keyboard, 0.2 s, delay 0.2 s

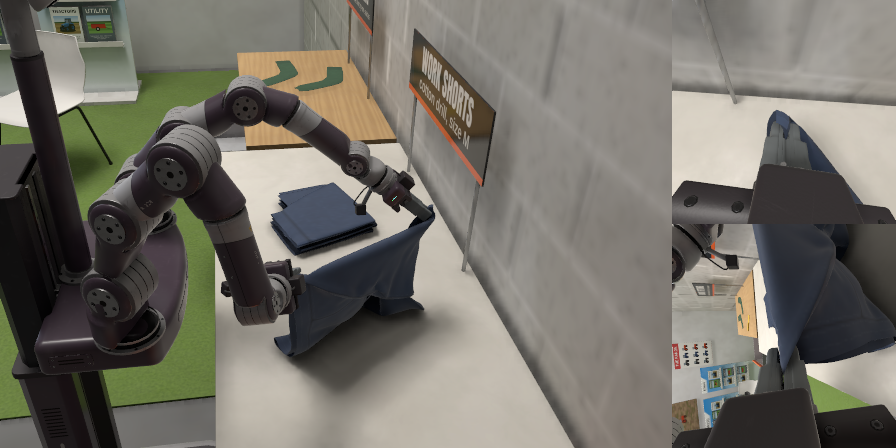R -68 770 999, 22 40 89, 19 88 -44, 7. L 228 781 1268, 76 65 4, 4 1 -100, 4. Base. Camera 1857, 1 54 84, 100 -2 0

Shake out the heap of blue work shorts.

R> d1 f19 s22 k2 e1 x5 L> d1 f22 s23 e2 j1 z2
